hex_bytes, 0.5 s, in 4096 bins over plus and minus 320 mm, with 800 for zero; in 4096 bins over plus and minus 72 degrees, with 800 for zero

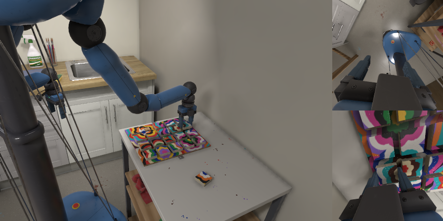R 143 682 1049, 0 100 0, -90 0 -44, 53. L -573 637 1043, 0 100 0, 83 0 -56, 94. Base. Camera 1571, 2 49 87, 100 -5 0

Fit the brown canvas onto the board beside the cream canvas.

80080185580080080047D800800800800800800000800800800
